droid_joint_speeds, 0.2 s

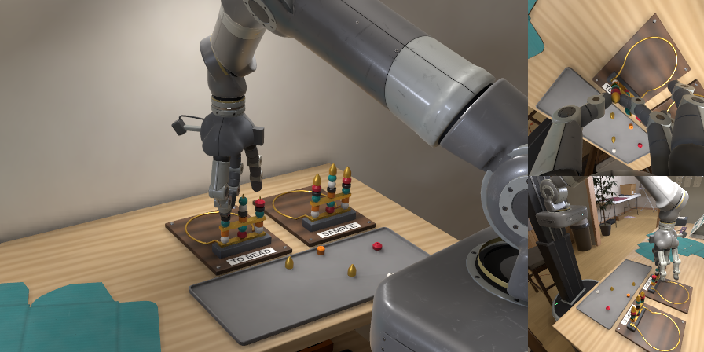R joints -15 61 -38 75 21 67 7, 719 -88 123, -1 0 -100, 57 -82 0, 8, tips 0 -18 175, 30 95 176, 0 14 177, -30 94 176. Torso joints 845. Camera -307 724 782, 68 -60 -42, -65 -76 3

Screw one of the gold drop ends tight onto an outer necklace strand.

[0.00, -0.01, 0.00, 0.04, 0.00, -0.01, 0.00, 1.00, 0.000, 0.000, 0.000, 0.000, 0.000, 0.000, 0.000, 0.000, 0.000, 0.000, 0.000, 0.000, 0.000]
